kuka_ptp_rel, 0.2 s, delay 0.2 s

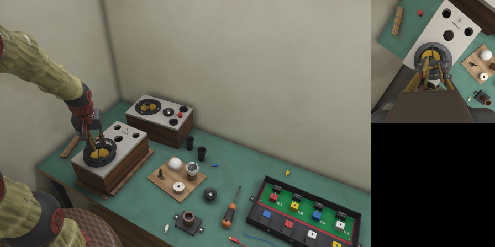R joints -33 -19 47 113 5 26 -16, 381 244 207, 17 15 -97, 71 -71 1, 24. Torso joints 272. Base. Camera -30 -477 954, 61 45 -65, 59 -81 0

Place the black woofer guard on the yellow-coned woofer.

PTP_REL {A1 -0.21, A2 0.62, A3 0.38, A4 -0.48, A5 0.62, A6 -0.23, A7 -1.73}
GRIP(11.7)
